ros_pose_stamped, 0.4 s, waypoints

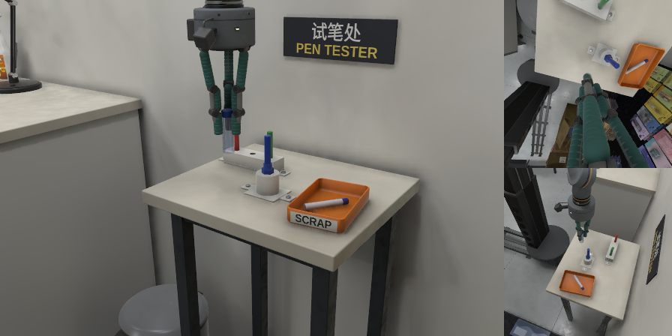R 505 -349 137, 0 0 -100, 89 -47 0, 20. Camera -110 -878 362, 74 57 -35, 61 -79 -2
pose: {position: {x: 0.5046, y: -0.3486, z: 0.1374}, orientation: {x: -0.856, y: -0.517, z: 0.000, w: 0.002}}
gripper: {position: 0.0201}

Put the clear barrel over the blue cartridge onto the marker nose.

pose: {position: {x: 0.5220, y: -0.3634, z: 0.1793}, orientation: {x: -0.769, y: -0.640, z: 0.000, w: 0.005}}
gripper: {position: 0.0119}
